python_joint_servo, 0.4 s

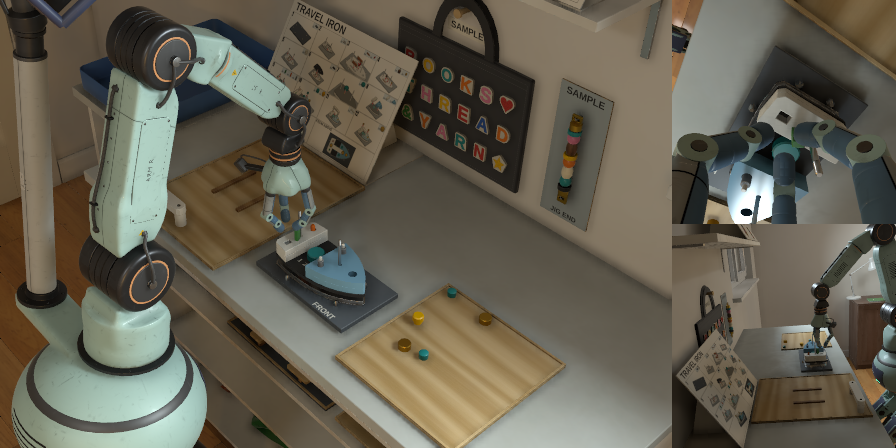R joints -5 0 127 -1 43 5, 329 31 124, 0 0 -100, 100 2 0, 19, tips 0 -18 147, 15 9 147, -15 9 147. Torso joints 245. Base. Camera -560 -1107 1261, 52 58 -62, 75 -66 0
arm.servo_j([-0.091, 0.004, 2.222, -0.019, 0.757, 0.086])
arm.gripper.move(0.019)
arm.move_thumb(0.000, -0.018, 0.147)
arm.move_index(0.015, 0.009, 0.147)
arm.move_middle(-0.015, 0.009, 0.147)
torso.move(0.245)
base.move(0.000, 0.000, 0.000)

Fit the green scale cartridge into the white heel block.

arm.servo_j([-0.072, 0.022, 2.179, -0.016, 0.778, -0.253])
arm.gripper.move(0.021)
arm.move_index(0.016, 0.009, 0.147)
arm.move_middle(-0.016, 0.010, 0.147)
